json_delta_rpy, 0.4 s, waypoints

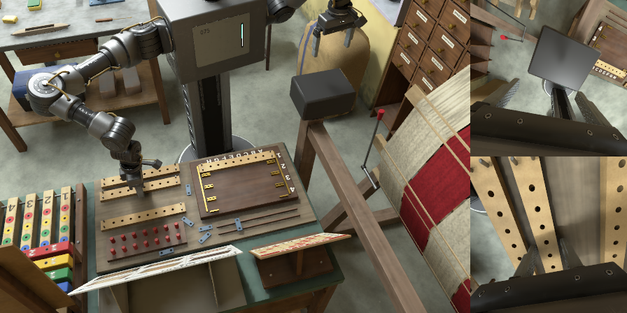R 397 -445 26, 0 0 -100, 98 -18 0, 46. L 409 263 395, 0 0 -100, -2 -100 0, 110. Base. Camera 1230 -436 1129, -58 25 -78, 42 91 -2

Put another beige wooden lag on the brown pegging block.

{"right": {"position": {"x": 0.1, "y": 0.6, "z": 0.0}, "grip": 0.24}, "left": {"position": {"x": 0.1, "y": 0.4, "z": -0.1}}}
